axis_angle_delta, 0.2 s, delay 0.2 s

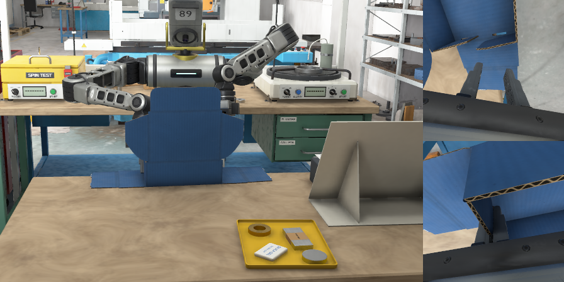R 560 -150 882, 42 3 -90, -7 100 0, 2. L 486 112 961, 25 2 -97, -92 32 -23, 36. Base. Camera 2269 -108 1433, -96 9 -26, 9 100 2

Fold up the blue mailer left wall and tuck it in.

right position: 0.0 0.0 -0.1; rotation: -0.49 0.58 -0.65 0.2; gripper: 0.0
left position: -5.6 2.6 -4.4; rotation: 0.20 -0.37 -0.91 30.1; gripper: 0.0
base: 0.0 0.0 0.0
